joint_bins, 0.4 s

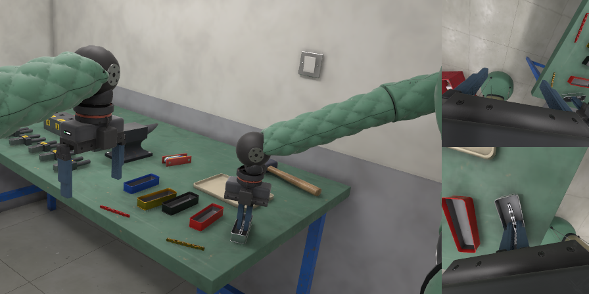R joints -19 113 5 123 100 -65 107, 577 -505 22, 0 0 -100, -94 -33 0, 6. L joints 101 15 -85 93 101 -97 80, 727 -138 211, 0 0 -100, 0 -100 0, 110. Torso joints 500. Camera 171 356 540, 48 -82 -31, -84 -53 11

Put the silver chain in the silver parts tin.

127 128 128 128 127 129 128 50 128 128 128 128 128 128 128 255 128
